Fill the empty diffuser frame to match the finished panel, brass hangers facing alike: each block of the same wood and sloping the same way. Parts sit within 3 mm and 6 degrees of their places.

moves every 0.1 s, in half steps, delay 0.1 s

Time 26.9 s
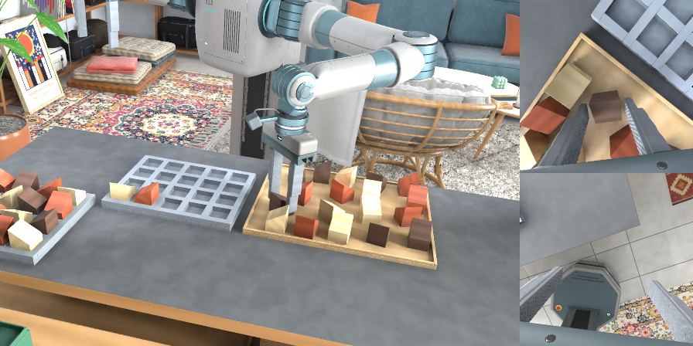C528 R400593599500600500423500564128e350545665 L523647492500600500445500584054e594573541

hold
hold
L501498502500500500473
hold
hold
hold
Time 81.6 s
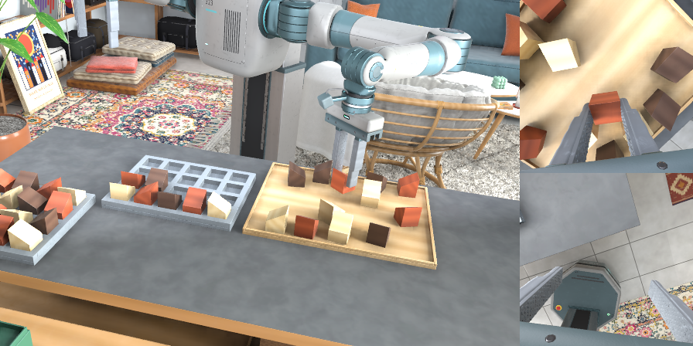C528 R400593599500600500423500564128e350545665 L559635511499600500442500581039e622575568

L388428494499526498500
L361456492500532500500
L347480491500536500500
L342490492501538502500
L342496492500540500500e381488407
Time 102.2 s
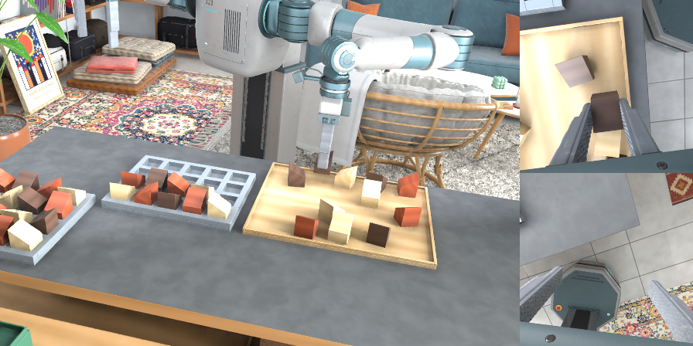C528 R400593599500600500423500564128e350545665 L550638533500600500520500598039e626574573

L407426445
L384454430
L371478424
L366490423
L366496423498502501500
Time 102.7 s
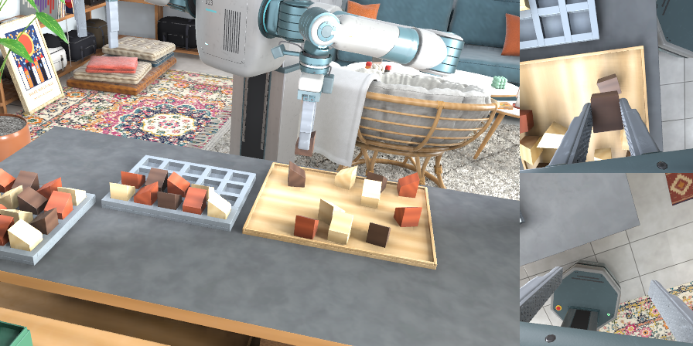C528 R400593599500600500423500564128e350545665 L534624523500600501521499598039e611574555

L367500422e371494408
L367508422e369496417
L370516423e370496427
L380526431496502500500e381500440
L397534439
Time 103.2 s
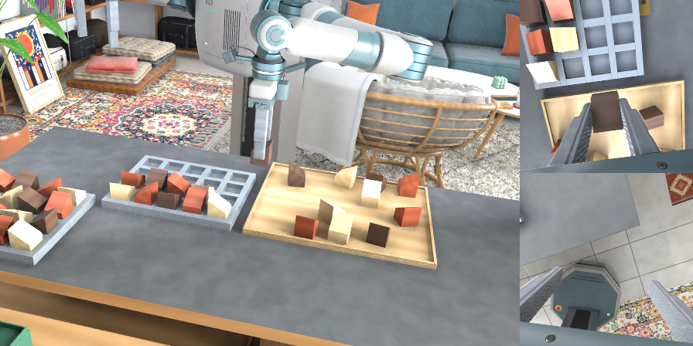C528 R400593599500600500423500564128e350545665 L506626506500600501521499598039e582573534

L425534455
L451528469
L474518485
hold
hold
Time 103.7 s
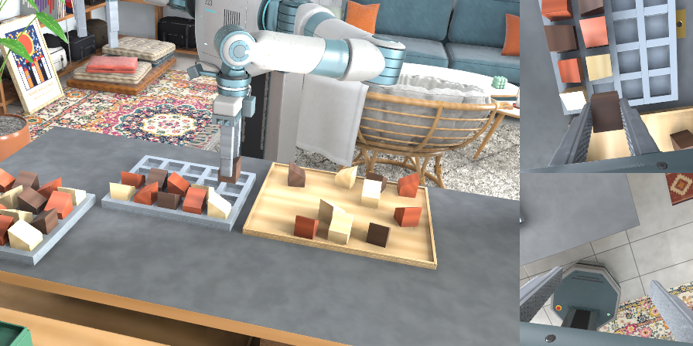C528 R400593599500600500423500564128e350545665 L493631498500600500522500598039e572574530

L498500501500500500500
hold
hold
L501510502
L502522503
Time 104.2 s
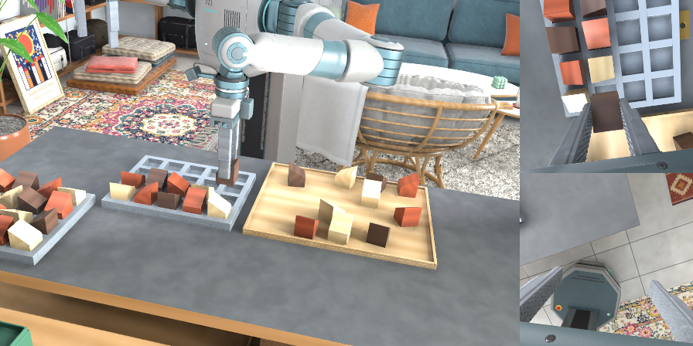C528 R400593599500600500423500564128e350545665 L493632498500600500522500597039e571574530

L502544503
L502558503
L499558503
L499550503
L499536503
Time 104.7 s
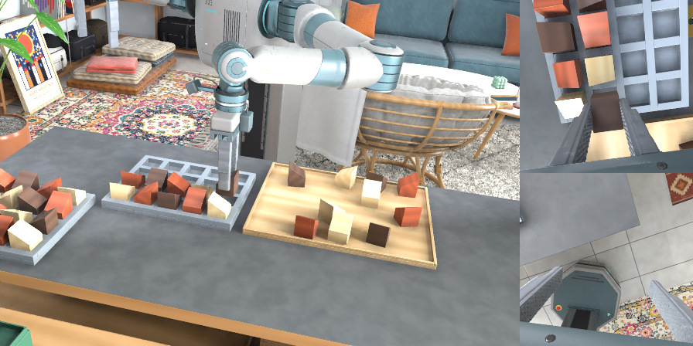C528 R400593599500600500423500564128e350545665 L493640498500600500522500597039e572577530

L499528503
L499522503
L499518503
hold
hold
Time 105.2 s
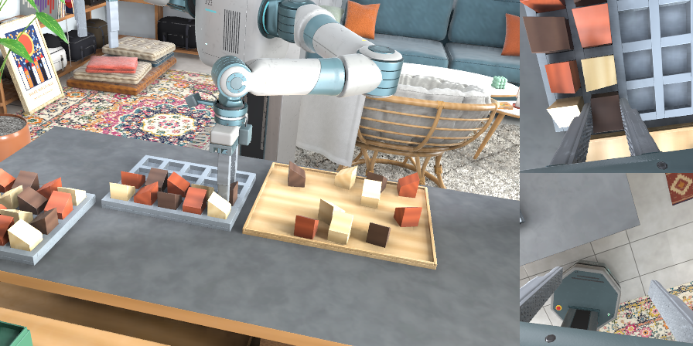C528 R400593599500600500423500564128e350545665 L493646498500600500522500598039e572580530

hold
L501500502500500500510
L501500502500500500504
hold
hold
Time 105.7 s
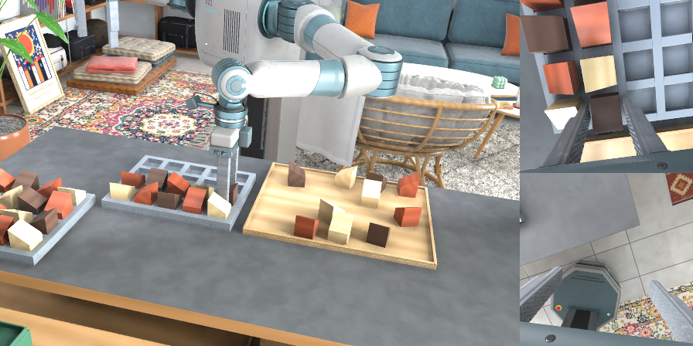C528 R400593599500600500423500564128e350545665 L493647498500600500522500597043e572580530

hold
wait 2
L499482503
L499464503
L499428503
L504400502e495464496
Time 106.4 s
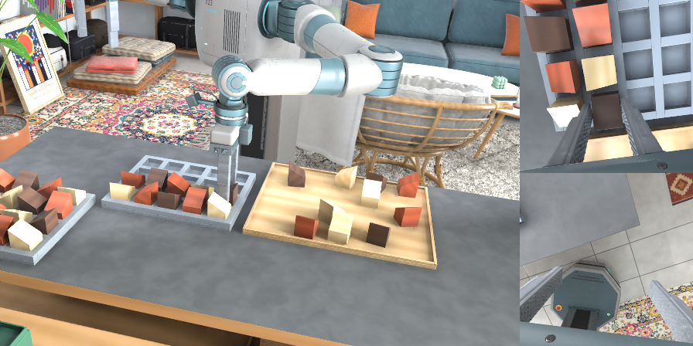C528 R400593599500600500423500564128e350545665 L493645498500600500522500597043e572580530

L529390494500502500500e509460504
L561400481500504500513e534462514
L596428469500506500500
L620456461500506500500
L632478458500508500500
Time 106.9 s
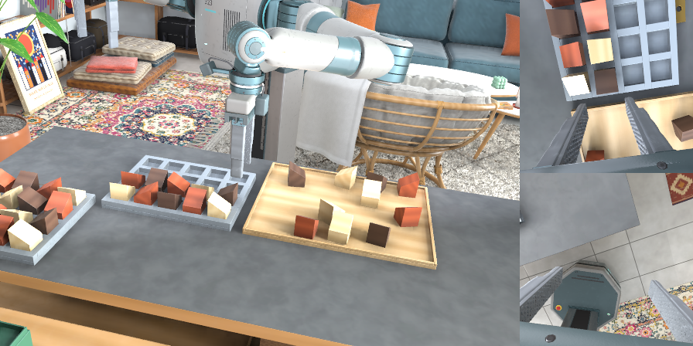C528 R400593599500600500423500564128e350545665 L502627494500600500524500597056e577573532

L637490455500508500500
L639496454499508498500
L639496454499508498500
L640498456499508498500
L640498456499508498500
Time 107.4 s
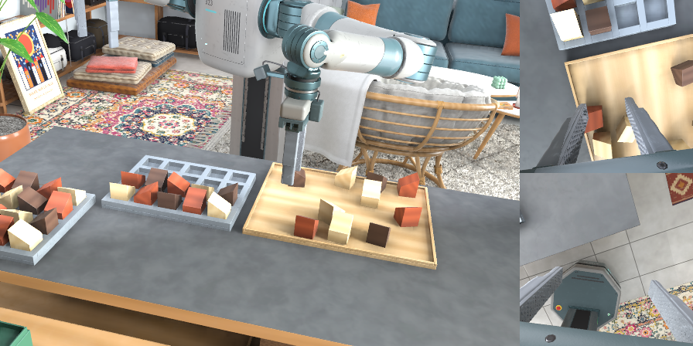C528 R400593599500600500423500564128e350545665 L531626485499600500530500595056e594574541

L639500454
L639504454499506498500
L637512455499508498500
L634524457499508498500
L618534462499508498500
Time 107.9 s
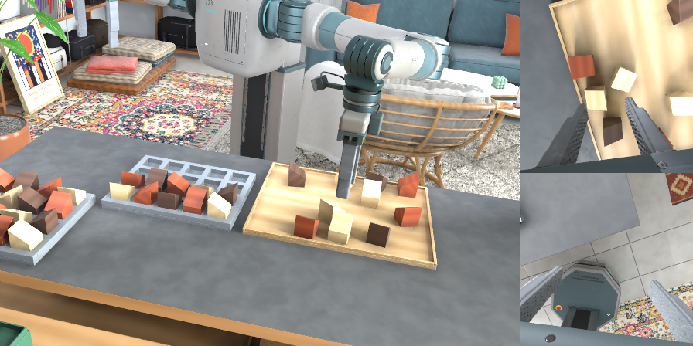C528 R400593599500600500423500564128e350545665 L558628475500600500535500594056e603574547

L599540470499508498500
L569538479
L546530488499504498500
L525518494
hold
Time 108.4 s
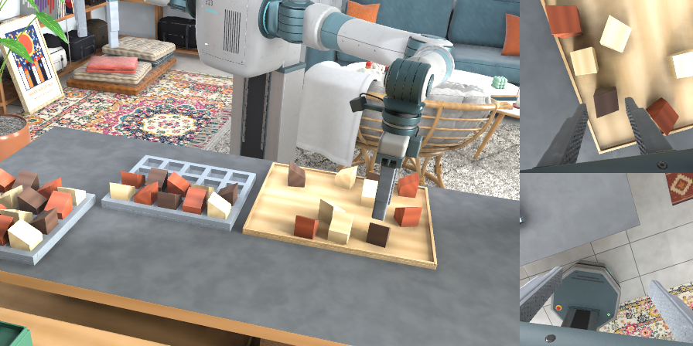C528 R400593599500600500423500564128e350545665 L572634471500600501538500592056e605575549

hold
hold
hold
L498510504498502501500
L497526502
L497548502
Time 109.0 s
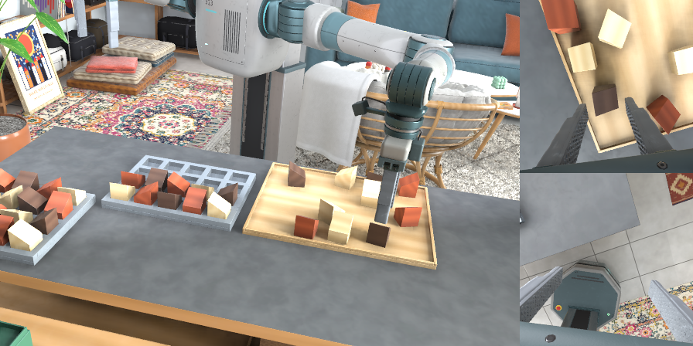C528 R400593599500600500423500564128e350545665 L573636471500600500539500592056e605576549

L498562504500502500500
L499558503
L499546503
L499526503
hold
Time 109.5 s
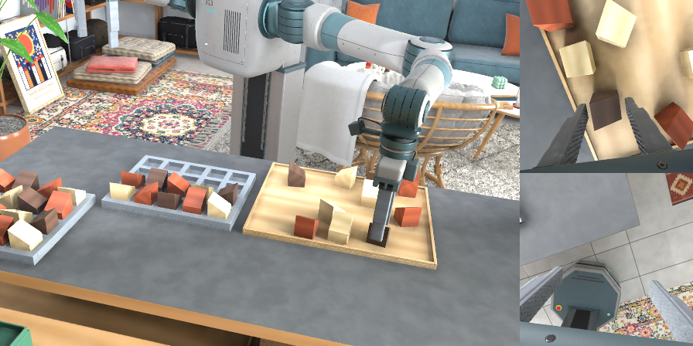C528 R400593599500600500423500564128e350545665 L572647471500600500540500592056e605577550

hold
hold
L499496503500500500471
hold
hold
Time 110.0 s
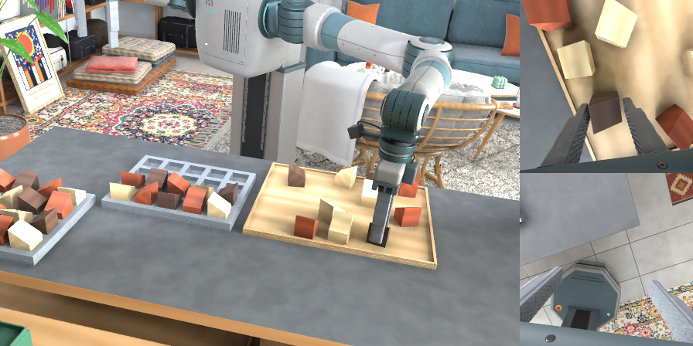C528 R400593599500600500423500564128e350545665 L572648471500600500540500592039e605577550

hold
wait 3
L501482502
L501462502e498490497
L499426503e498484497
L496396505500498500500e494482494
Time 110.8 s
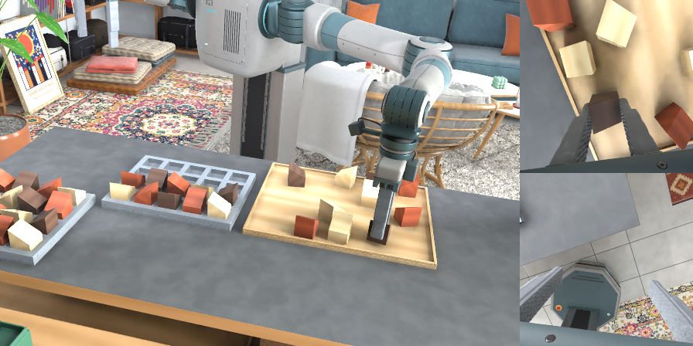C528 R400593599500600500423500564128e350545665 L572645471500600500540500592039e605577550

L473384514500492500500e488482491
L448390525500484500500e483486487
L414418539500474500500e479490485
L391446548500464500500e475492482
L374472554500456500500e472494477
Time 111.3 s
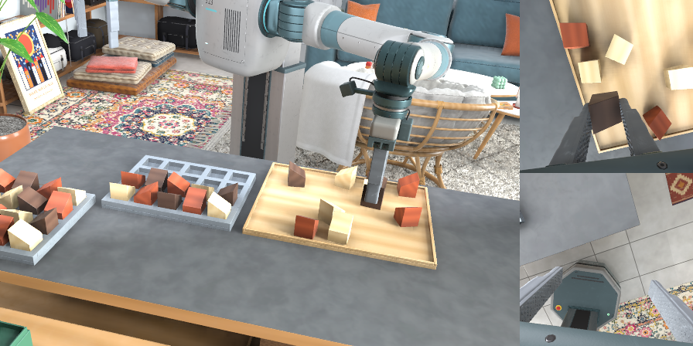C528 R400593599500600500423500564128e349545665 L562625475500600499529501596039e604573548

L367486559500450500500
L365494560501448502500
L364498561503448501500
L364498561503448501500
L364498561501448502500
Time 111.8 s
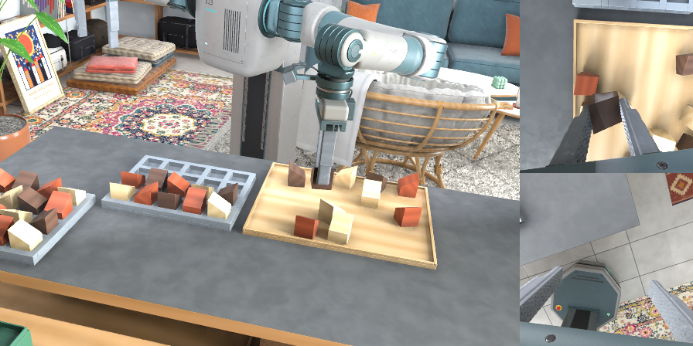C528 R400593599500600500423500564128e350545665 L539624484501600499499501600039e599573544

L364498561501448502500e435496460
L365496560501448502500e431492460
L365496560501448502500
L364496558501448502500
L363498559501448502500
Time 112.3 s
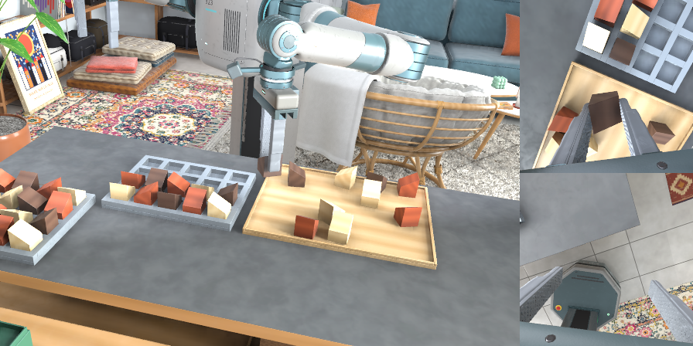C528 R400593599500600500423500564128e350545665 L510624496501600500461500592039e584572535

L363496559501448502500
L364498561500448500500
L364496561500448500500e391492464
L364498561500448500500e388492468
L365498560498448501500e382490472
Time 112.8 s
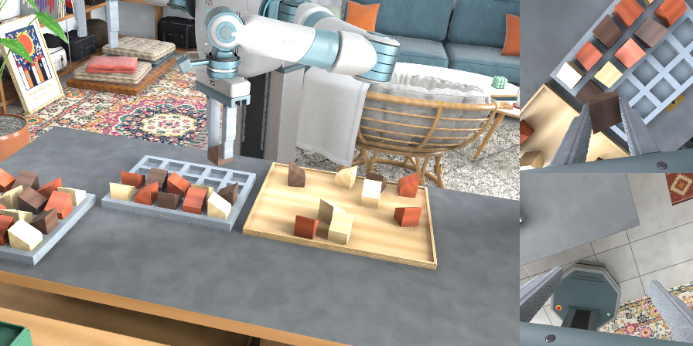C528 R400593599500600500423500564128e350545665 L486624506501600500435500576039e568572529

L365498560499448503500e378492477
L365502560501448502500
L365510560501450502500
L370520557500450500500
L384530553498452501500
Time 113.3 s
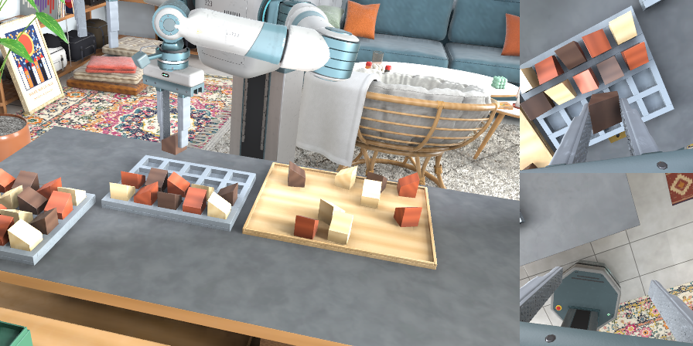C528 R400593599500600500423500564128e350545665 L457625517501600500411501546039e541570524

L402536544498454501500
L431534533499462503500
L454528521499472503500
L477518512
hold
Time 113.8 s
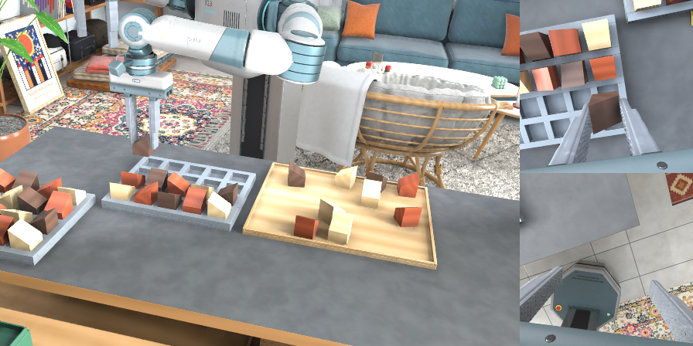C528 R400593599500600500423500564128e350545665 L443632523500600500403500523039e528573524

hold
L499498503
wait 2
L502510503
L504524502
L504546502
